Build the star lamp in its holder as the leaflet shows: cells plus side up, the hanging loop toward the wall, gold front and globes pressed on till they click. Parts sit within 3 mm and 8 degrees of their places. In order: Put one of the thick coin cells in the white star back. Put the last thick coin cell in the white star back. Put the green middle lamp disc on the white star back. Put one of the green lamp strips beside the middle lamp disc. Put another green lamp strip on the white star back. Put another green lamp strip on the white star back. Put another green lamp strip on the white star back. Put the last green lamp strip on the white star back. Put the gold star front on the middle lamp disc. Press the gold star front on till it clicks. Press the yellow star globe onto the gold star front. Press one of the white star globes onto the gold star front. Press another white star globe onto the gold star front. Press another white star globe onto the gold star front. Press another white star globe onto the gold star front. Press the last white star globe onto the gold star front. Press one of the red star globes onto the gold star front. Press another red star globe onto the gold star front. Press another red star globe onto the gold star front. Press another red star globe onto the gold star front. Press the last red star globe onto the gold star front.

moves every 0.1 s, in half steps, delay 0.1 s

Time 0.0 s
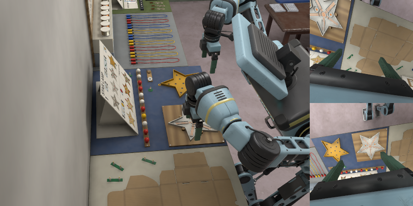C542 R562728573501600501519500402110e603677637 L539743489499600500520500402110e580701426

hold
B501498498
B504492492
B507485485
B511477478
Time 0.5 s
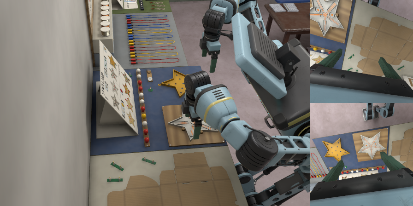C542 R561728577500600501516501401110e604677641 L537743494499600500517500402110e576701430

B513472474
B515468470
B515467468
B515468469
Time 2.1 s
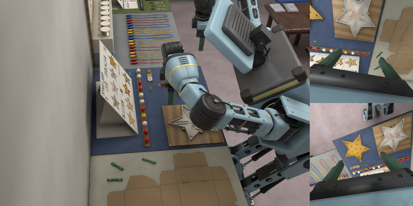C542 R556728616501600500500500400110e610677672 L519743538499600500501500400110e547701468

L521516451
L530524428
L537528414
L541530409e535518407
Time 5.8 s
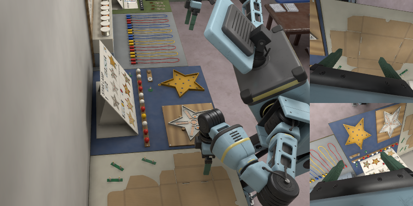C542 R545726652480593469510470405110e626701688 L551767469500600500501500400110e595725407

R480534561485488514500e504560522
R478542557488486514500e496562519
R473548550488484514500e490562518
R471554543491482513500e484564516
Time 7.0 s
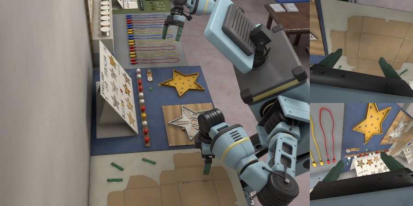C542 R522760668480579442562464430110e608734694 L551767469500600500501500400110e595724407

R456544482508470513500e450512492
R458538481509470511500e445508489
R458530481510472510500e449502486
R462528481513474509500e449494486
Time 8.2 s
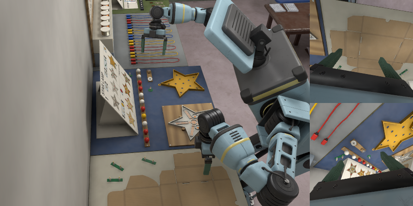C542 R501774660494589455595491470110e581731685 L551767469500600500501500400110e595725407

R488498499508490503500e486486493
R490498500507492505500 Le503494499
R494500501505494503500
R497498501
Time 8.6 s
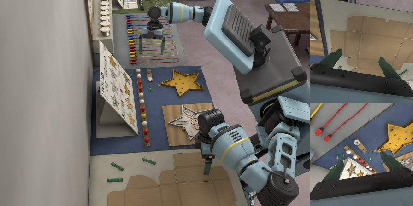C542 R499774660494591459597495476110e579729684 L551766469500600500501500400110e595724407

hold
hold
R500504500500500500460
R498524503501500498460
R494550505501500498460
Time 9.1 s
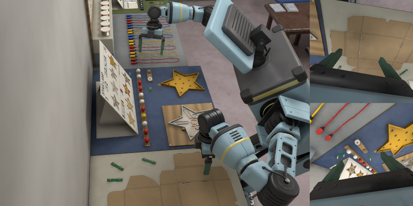C542 R499775660494591459597495476102e579729683 L551767469500600500501500400110e595724407

R489570505500500500460 L500500500
R489578505500502500460
R492562497500500500469
R496538492
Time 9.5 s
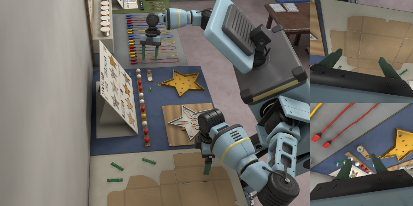C542 R497789661495591460597494476044e576735682 L551767469500600500501500400110e595724407

R498516492
R499506497
hold
hold
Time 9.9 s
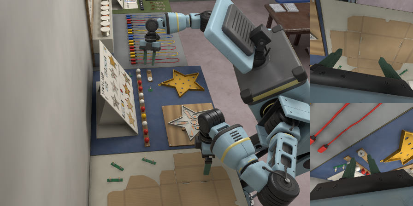C542 R497793660495591460597495477035e576736682 L551767469500600500501500400110e595724407

R501518496498494503500
R501534491497488505500
R501538491496488502500
R500528490
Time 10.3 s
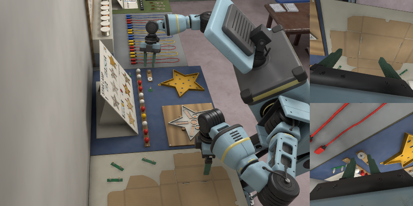C542 R497797659496591458598496482035e575738681 L551767469500600500501500400110e595724407

R500516493499498502500
Re502494501
R500500500
R500500500500500500478
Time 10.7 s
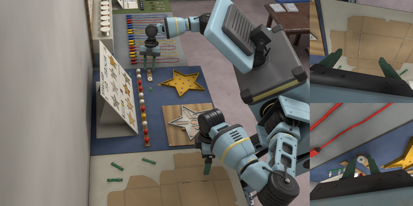C542 R497800658496590457599497484035e575738681 L551767469500600500501500400110e595724407

hold
R500500500
hold
R500494500
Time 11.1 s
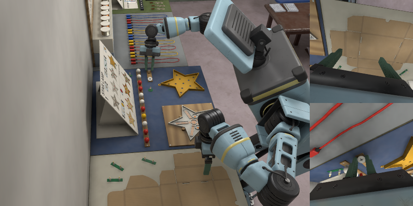C542 R497800658496590457599497484023e575738681 L551767469500600500501500400110e595724407

R501474503503500499500
R506454502504502501500
R520448475506504499500
R535454442509504497500
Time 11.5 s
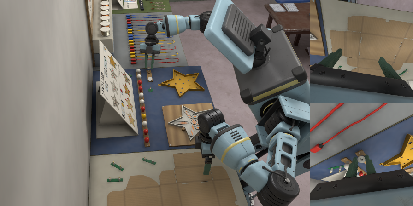C542 R498794657495591459598497483023e578735683 L551767469500600500501500400110e595724407

R546474420512504496500
R551492411511504498500
R552502410509504497500e514488507
R553502408509504497500
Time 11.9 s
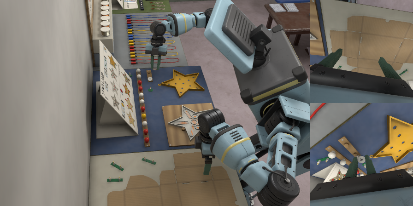C542 R508789640495594467598498479023e583733686 L551767469500600500501500400110e595724407

R552502407509504497500
R551502409509504497500
R551500409511504495500
R552500410512502496500e463488479
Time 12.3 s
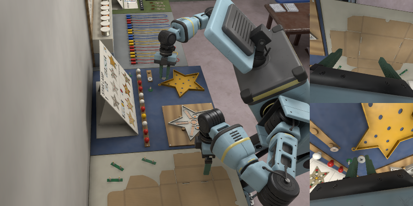C542 R520790621496597475597498476023e579732684 L551767469500600500501500400110e595724407

R552500410511504498500e456484472
R552502410509504497500e449486465
R552502410509504497500
R551502409509504497500
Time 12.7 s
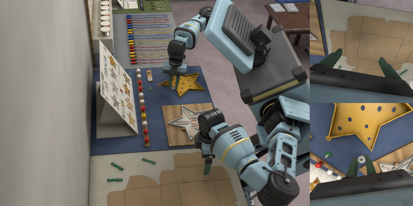C542 R531790601497599483596498473023e569729676 L551766469500600500501500400110e595724407

R552500407511504498500
R553500408512504496500e425484419
R552500410511504498500e429480412
R552502410509504497500e433486400
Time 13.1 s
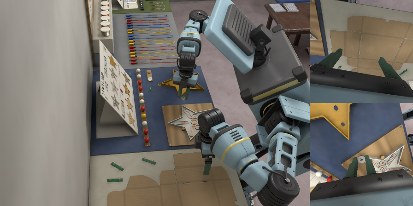C542 R543790582498600492595499470023e553726659 L551767469500600500501500400110e595724407

R549508415509504497500
R542518429509504497500
R525524457
R509530484501502498500
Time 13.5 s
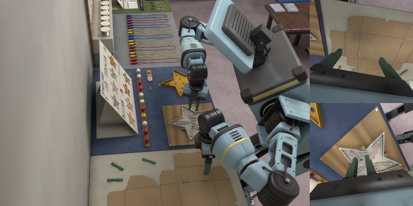C542 R553792565500600500595500468023e543726641 L551767468500600500501500400110e595724407

R501520498
R500506500500500500500
hold
hold
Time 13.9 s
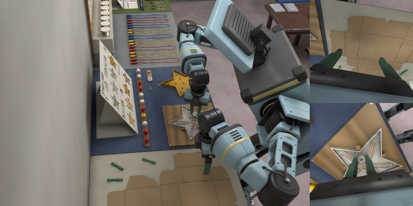C542 R553796565500600500594500467023e543728640 L551767469500600500501500400110e595724407

R500508500
R499514502
R500514500
R500510500
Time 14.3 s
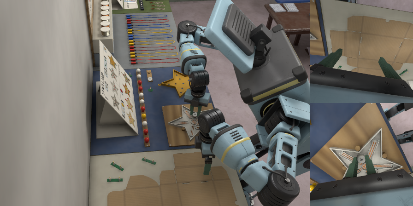C542 R553797565500600500594500467023e543729640 L551767469500600500501500400110e595724407

R500508500
hold
hold
hold
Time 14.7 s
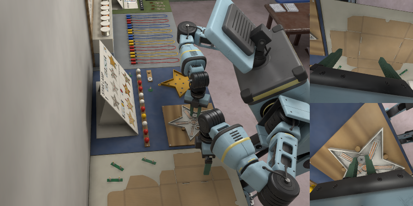C542 R553798565500600500594500467023e543730640 L551767469500600500501500400110e595724407

R500502500500500500510
R500502500500500500507
R500500500
hold
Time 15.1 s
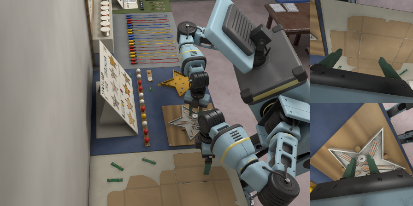C542 R553799565500600500594500467030e543730640 L551767469500600500501500400110e595724407

R499486502
R499462502503500499500
R489450516506498499500e506464512
R468456543508494498500e517462529
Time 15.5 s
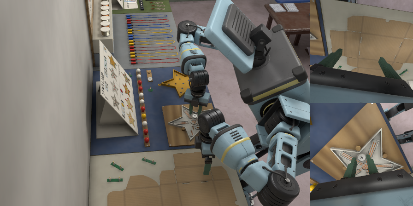C542 R553793565500600501595500468030e543725641 L551767469500600500501500400110e595724407

R448472569511492498505
R438488579513492499500
R438500583513492499500
R435500584513492499500
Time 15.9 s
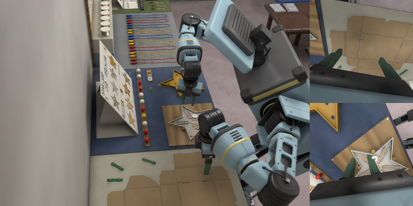C542 R541789580501600509596502473035e549723652 L551767469500600500501500400110e595724407

R435500584514492497500
R437500585516492499500e521494529
R437502585514492500500e519492525
R435500584513492499500e515498520
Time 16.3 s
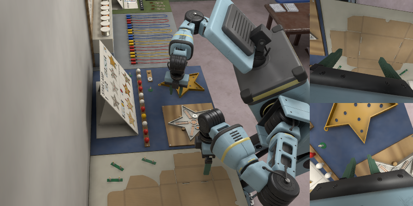C542 R527789598502598519598503479035e554722659 L551767469500600500501500400110e595724407

R435500584513492499500e515498520
R435500584513492499500
R436500582514492500500
R435500584514492500500
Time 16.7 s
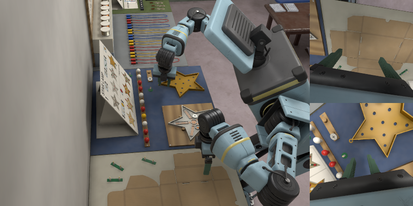C542 R513789615501596528599503485035e556722662 L551767469500600500501500400110e595724407

R437504581513492499500
R443510575513492499500
R460516558510494500500e497502498
R481524535506496502500
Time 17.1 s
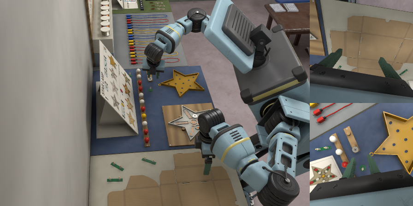C542 R500790632501593537600503491035e556723663 L551767469500600500501500400110e595724407

R494520513503498502500
R499512504
hold
hold
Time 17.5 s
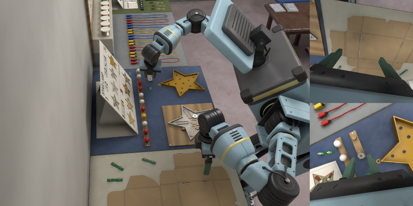C542 R499794635500592539600503493035e556724663 L551767469500600500501500400110e595724407

hold
R499516504505500496500
R499530509507500493500
R498534511506498495500
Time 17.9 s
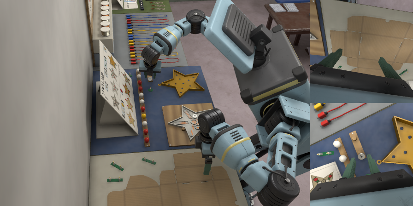C542 R499797636502591541600501493035e555726661 L551767469500600500501500400110e595724407

R499524509
R501512506
R501504503
hold
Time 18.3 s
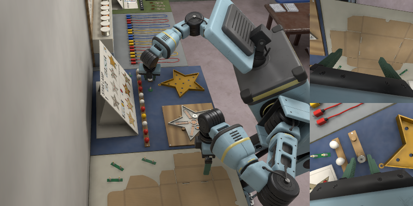C542 R498800638502591542600501493035e554728661 L551767469500600500501500400110e595724407

R500500500500500500478
hold
hold
hold
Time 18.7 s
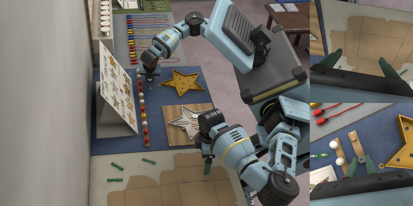C542 R498800638502591542600501493023e554728661 L551767469500600500501500400110e595724407

R499496497
R501474491498500499500
R506452480496500499500
R523448455492500502500
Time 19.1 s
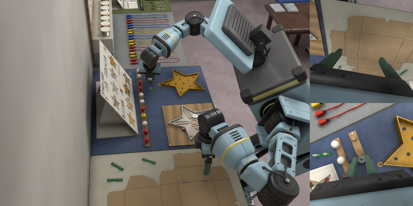C542 R499795636502591541600500494023e555726661 L551767469500600500501500400110e595724407

R542460429489500502500e503476499 Le500500500
R553480413488500499500e497482491
R556494405488502499500e490494486
R559502404488502499500e488498482
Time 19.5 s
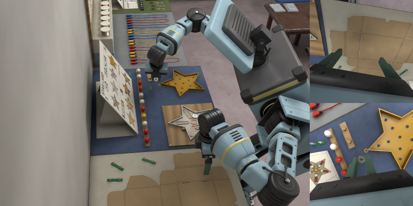C542 R509789618501594534600501493023e554722660 L551767469500600500501500400110e595724407

R560502403486500500500
R560500403486500500500
R559502404487500501500
R560502403487500501500
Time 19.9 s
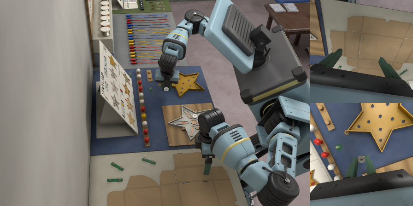C542 R522790598501597525600501493023e551723655 L551767469500600500501500400110e595724407

R558502402487500498500e475500459
R559502404487500498500e473498447
R559502404487500501500e475498449
R559500404487500501500
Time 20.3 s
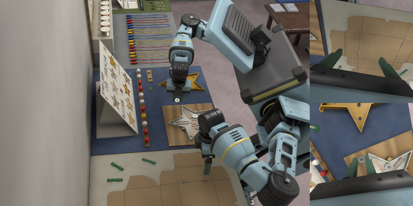C542 R536790577501599516600500493023e545723644 L551767469500600500501500400110e595724407

R557500403486500500500
R560502403486500500500
R559502404487500501500
R555506409487500501500e482506427
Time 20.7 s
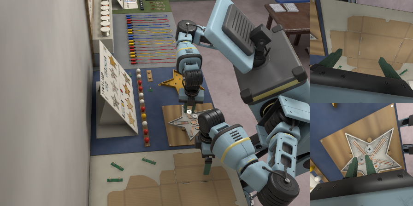C542 R548790557500600506600500493023e540725629 L551767469500600500501500400110e595724407

R547514421488500499500
R528524452493500500500
R511530481494500501500
R501522498
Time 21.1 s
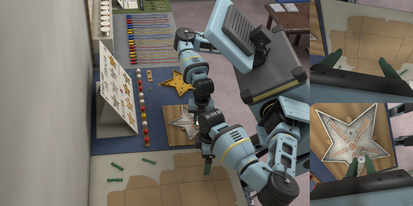C542 R555794545500600500600500493023e538728620 L551767469500600500501500400110e595724407

hold
hold
hold
R499506502
R499512502
